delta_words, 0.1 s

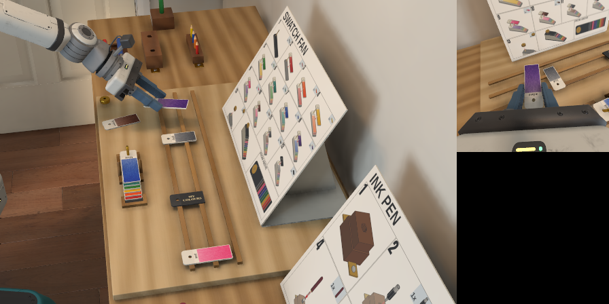R -163 919 1377, 77 64 -7, -11 2 -99, 35. Camera 1003, 0 61 79, 100 0 0

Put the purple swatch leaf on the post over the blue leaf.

R left 7 near 21 cw 10 tipleft 1 close 10
